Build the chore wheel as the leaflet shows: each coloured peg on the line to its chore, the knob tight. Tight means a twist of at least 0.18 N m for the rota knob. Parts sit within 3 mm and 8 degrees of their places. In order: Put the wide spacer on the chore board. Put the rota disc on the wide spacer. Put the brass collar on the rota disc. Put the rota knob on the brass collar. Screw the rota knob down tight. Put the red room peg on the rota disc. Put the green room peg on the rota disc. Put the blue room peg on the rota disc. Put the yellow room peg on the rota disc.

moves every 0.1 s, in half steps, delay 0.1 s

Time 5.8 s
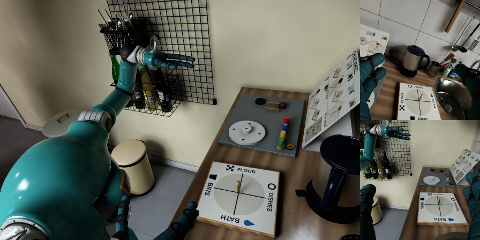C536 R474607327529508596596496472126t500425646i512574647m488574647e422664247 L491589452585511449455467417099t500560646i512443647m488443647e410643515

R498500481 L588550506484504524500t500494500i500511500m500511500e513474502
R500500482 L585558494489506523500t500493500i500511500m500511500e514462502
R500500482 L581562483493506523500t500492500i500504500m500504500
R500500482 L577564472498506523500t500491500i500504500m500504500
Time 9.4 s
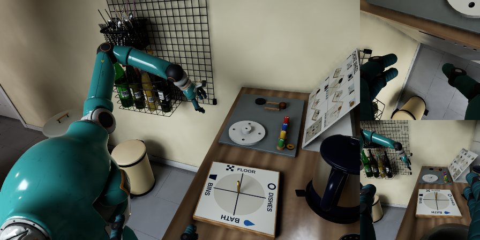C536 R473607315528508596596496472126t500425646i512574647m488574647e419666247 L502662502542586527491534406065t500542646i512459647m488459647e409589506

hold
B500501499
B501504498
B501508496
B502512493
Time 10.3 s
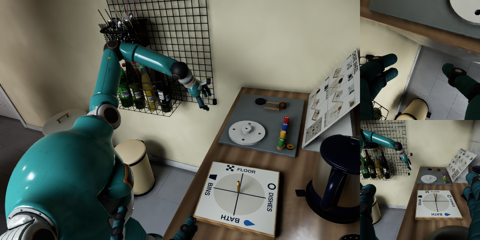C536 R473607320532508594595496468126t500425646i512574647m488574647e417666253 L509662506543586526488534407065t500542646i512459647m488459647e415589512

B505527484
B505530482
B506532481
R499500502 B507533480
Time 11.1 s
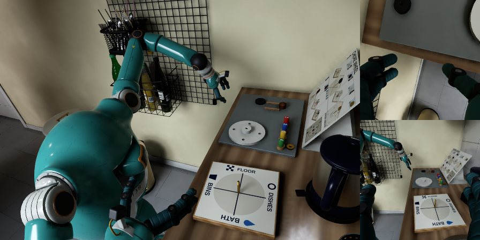C536 R475607337542508590591496458126t500425646i512574647m488574647e411666278 L531662518546587521478534409065t500542646i512459647m488459647e439590535

B508538477
B508538477
B507537478
B507536478
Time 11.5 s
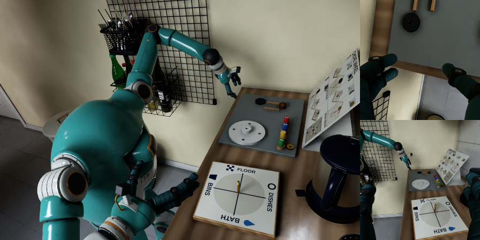C536 R477607349549508587587496451126t500425646i512574647m488574647e409666293 L547662525547587517471534411065t500542646i512459647m488459647e455590548

B507535479
B507534480
B506532481
B506530482
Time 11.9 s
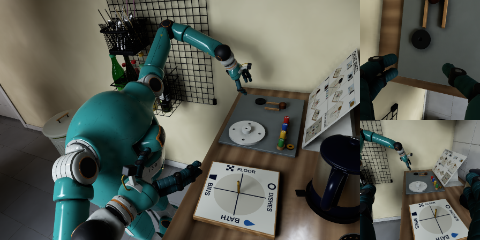C536 R479607359555508583584496446126t500425646i512574647m488574647e408666307 L561662529548587514465534413065t500542646i512459647m488459647e471590559

B505527483
B504524485
B504521487
B504519489
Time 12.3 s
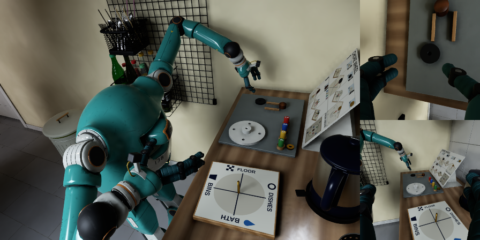C536 R482607366559508581581496442126t500425646i512574647m488574647e407666319 L571662532549587512461534414065t500542646i512459647m488459647e484590566

B503516491
B502512493
B501508495
B501504497
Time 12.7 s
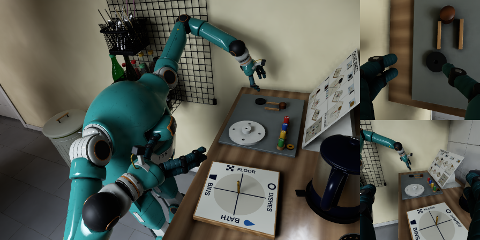C536 R483607371561508579579496439126t500425646i512574647m488574647e408666325 L577662534549587510458534416065t500542646i512459647m488459647e491590570

hold
hold
hold
hold
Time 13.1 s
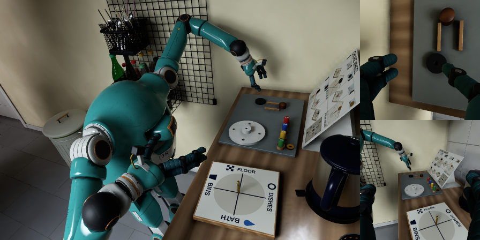C536 R483607370561508579579496439126t500425646i512574647m488574647e408666326 L578662534549586510458534416065t500542646i512459647m488459647e492590571

hold
hold
hold
L501506498499500506500
L502514496498502514500
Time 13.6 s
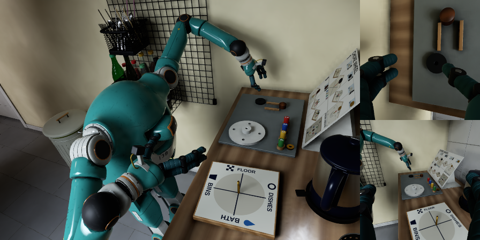C536 R483607370561508579579496439126t500425646i512574647m488574647e408666326 L578662534549587510458533416065t500542646i512459647m488459647e492589571

L504522495493502523500
L504524495493502530500
L504522495493502534500
L505522494493500534500
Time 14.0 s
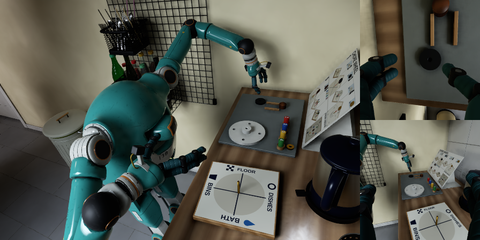C536 R483607370561508579579496439126t500425646i512574647m488574647e408666326 L578667533531595505451521415065t500542646i512459647m488459647e498597572

L503524493494498535500
L503524495495498533500
L502522496496498527500
L502518496499498517500
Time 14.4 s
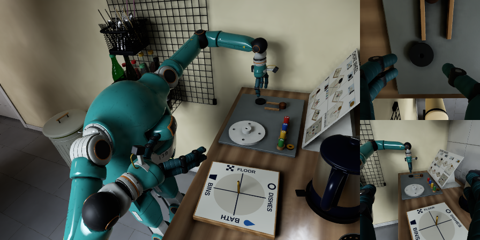C536 R483607370561508579579496439126t500425646i512574647m488574647e408666326 L578672531506600500449503414065t500542646i512459647m488459647e510611570

L501512498500500509500
hold
hold
hold
L501518503
